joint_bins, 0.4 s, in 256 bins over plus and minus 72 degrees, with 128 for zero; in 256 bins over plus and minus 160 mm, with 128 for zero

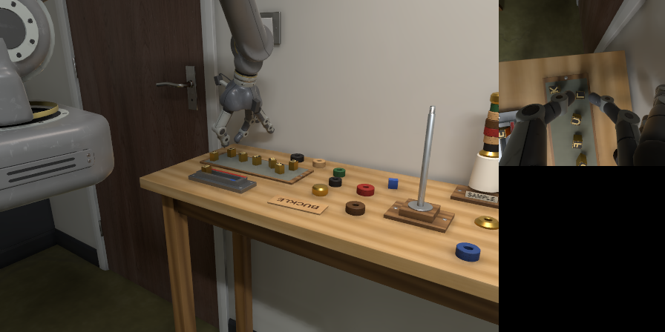R joints -4 48 13 91 10 40 -13, 666 240 63, 7 37 -92, 100 -4 6, 23, tips 0 -24 176, 30 124 157, 0 22 178, -30 123 158. Torso joints 810. Camera -72 -559 348, 67 67 -32, 70 -71 -2

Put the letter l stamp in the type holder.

128 129 128 127 128 129 128 38 128 128 128 128 128 128 128 128 128 128 128 128 128
